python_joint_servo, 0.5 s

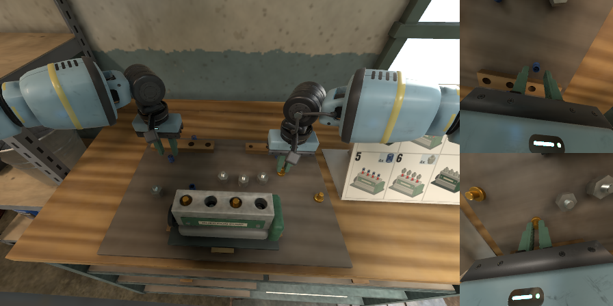R joints 124 27 -108 92 -84 75 -117, 533 -128 46, 0 0 -100, 0 100 0, 11. L joints 120 37 -99 88 93 -82 51, 565 208 60, 0 -1 -100, 0 100 -1, 31. Torso joints 401. Base. Head 3 48. Camera 195 4 473, 67 4 -74, 6 -100 0
right.servo_j([2.172, 0.479, -1.890, 1.613, -1.464, 1.306, -2.042])
right.gripper.move(0.011)
left.servo_j([2.088, 0.638, -1.736, 1.530, 1.617, -1.431, 0.887])
left.gripper.move(0.031)
torso.move(0.401)
base.move(0.000, 0.000, 0.000)
head.move(0.056, 0.839)

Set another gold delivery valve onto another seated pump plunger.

right.servo_j([2.311, 0.428, -1.818, 1.726, -1.352, 1.402, -1.895])
right.gripper.move(0.000)
left.servo_j([2.091, 0.639, -1.734, 1.532, 1.618, -1.433, 0.888])
torso.move(0.399)
